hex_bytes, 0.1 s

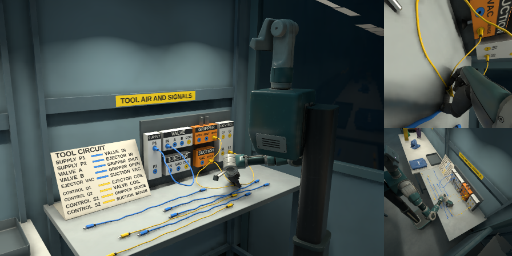R 253 661 1601, 54 83 15, -32 4 94, 14, tips 17 26 106, 17 67 107, 6 43 74, -10 40 66, -22 39 60. Base. Camera 661, 0 21 98, 100 -1 0

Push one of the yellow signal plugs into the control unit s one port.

7F47F77FB800800800EBB800800800800800800800800800800800800800800800800800800
